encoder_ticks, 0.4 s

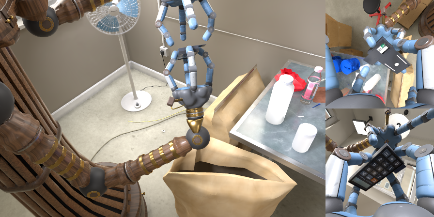R joints 2 14 -8 100 141 -68 10, 620 -20 501, 0 62 79, 100 0 0, 55, tips 0 -39 177, 58 1 178, 0 36 179, -96 1 180. L joints 37 92 -63 106 108 -83 74, 625 -15 555, 3 -55 -83, -100 -2 -2, 90, tips 0 55 179, 146 0 158, 0 -54 179, -146 0 157. Torso joints 349. Camera 534 -713 933, -2 72 -69, 99 -7 -11
2072,2204,1955,3190,3648,1279,2162,55,0,-39,177,58,1,178,0,36,179,-96,1,180,2466,3092,1332,3256,3280,1105,2890,90,0,55,179,146,0,158,0,-54,179,-146,0,157,349

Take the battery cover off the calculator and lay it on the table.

2071,2204,1955,3191,3648,1280,2162,40,0,-11,163,13,0,160,0,-9,151,-40,2,178,2464,3090,1333,3251,3284,1103,2887,90,0,55,179,146,0,158,0,-55,179,-146,0,157,349
